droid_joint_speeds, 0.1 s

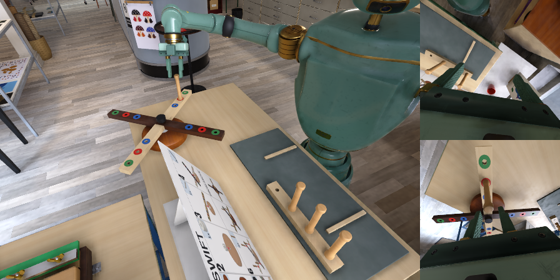R joints 91 91 -60 88 -115 113 105, 449 -550 201, 27 21 -94, -61 79 0, 36. L joints 147 65 -108 112 164 -131 95, 420 326 278, 0 0 -100, 0 100 0, 110. Torso joints 241. Base. Camera 918 186 625, -48 -55 -69, -72 69 -5

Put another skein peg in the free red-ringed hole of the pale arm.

[0.19, -0.15, 0.21, -0.12, -0.42, 0.59, -0.25, 0.60, 0.00, 0.00, 0.00, 0.00, 0.00, 0.00, 0.00, 0.00, 0.000, 0.000, 0.000, 0.00]
